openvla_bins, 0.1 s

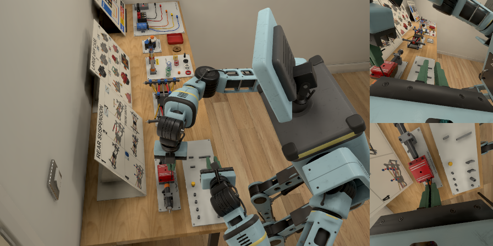R -49 159 1214, -1 68 73, 100 4 -2, 2. L 96 134 1189, -13 -50 85, 99 -9 10, 16. Base. Camera 1147, 0 -68 -73

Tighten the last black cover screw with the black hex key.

128 128 128 128 157 159 0 128 128 128 128 128 128 37 128 128 128
